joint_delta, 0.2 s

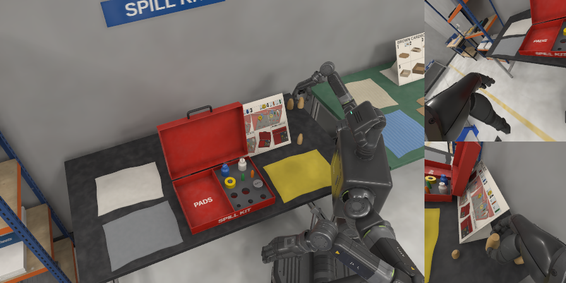R joints -29 51 79 102 86 -102 -12, 208 -589 234, 2 25 -97, 100 -10 0, 27, tips 15 25 124, 24 66 125, 6 68 125, -10 42 56, -22 42 51. L joints 69 117 -41 135 102 -70 27, 268 395 337, 0 0 -100, -100 0 0, 96, tips 15 12 123, 21 -106 124, 4 -106 125, -13 -107 122, -28 -104 102. Torso joints 329. Base. Camera 341 983 1484, 17 -68 -71, -98 -19 -5

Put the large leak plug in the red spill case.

R511477486603513493567485t501514496i499494499m501493498r500500500l501499501 L501500500500501500500500 B500500500
